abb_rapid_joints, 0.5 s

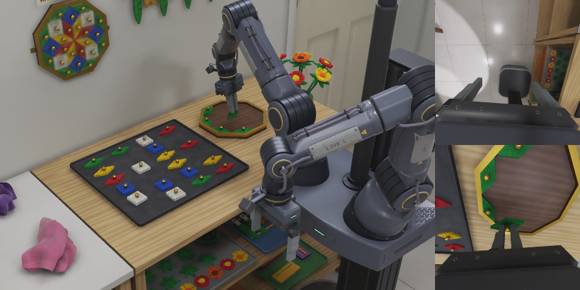R joints 95 33 -14 82 8 57 -36, -62 -636 93, -5 20 -98, -96 -28 -1, 11. L joints -16 20 3 102 -22 66 29, 422 140 280, 0 0 -100, 0 -100 0, 110. Torso joints 531. Base. Camera 1109 868 1189, -49 -67 -55, -81 59 0
T_ROB_R: MoveAbsJ [94.8,33.2,-13.7,82.0,8.3,56.7,-35.7], vmax, fine, tool0;
T_ROB_R: g_MoveTo 11.2;
T_ROB_L: MoveAbsJ [-16.0,20.3,2.7,102.1,-21.9,66.0,29.0], vmax, fine, tool0;
T_ROB_L: g_MoveTo 110.0;
Set_torso [530.7];
Set_base [0.0,0.0,0.0];

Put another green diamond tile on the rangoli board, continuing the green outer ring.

T_ROB_R: MoveAbsJ [106.1,35.0,-12.8,84.7,9.2,51.2,-53.1], vmax, fine, tool0;
T_ROB_R: g_MoveTo 7.3;
T_ROB_L: MoveAbsJ [-16.0,20.3,2.7,102.1,-21.9,66.0,29.1], vmax, fine, tool0;
